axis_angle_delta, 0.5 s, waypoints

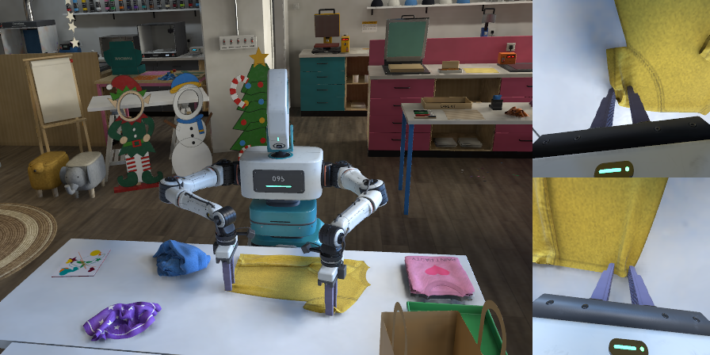R 501 -129 775, 0 0 -100, 100 0 0, 31. L 603 225 775, 0 0 -100, -97 23 0, 27. Base. Camera 1930 280 1725, -92 -17 -35, -17 99 -4

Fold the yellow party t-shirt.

right position: -0.6 0.0 -0.3; rotation: 0.88 0.44 0.17 0.3; gripper: 1.5
left position: -0.6 0.3 -0.4; rotation: -0.27 0.96 -0.04 0.4; gripper: 1.5
base: 0.0 0.0 0.0
